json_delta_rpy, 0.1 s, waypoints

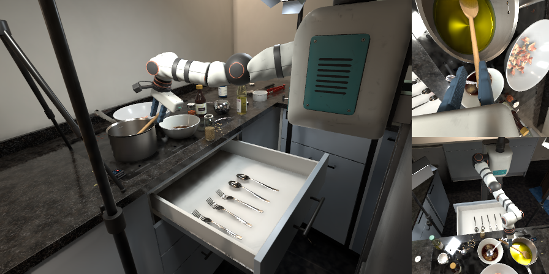R 669 -34 318, 42 11 -90, 91 -2 42, 31. Camera -32 482 598, 59 -68 -42, -77 -63 -7

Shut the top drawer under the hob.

{"arm": {"position": {"x": -9.1, "y": -8.2, "z": 45.7}, "rotation": {"roll": 0.0, "pitch": -0.3, "yaw": 0.0}}}
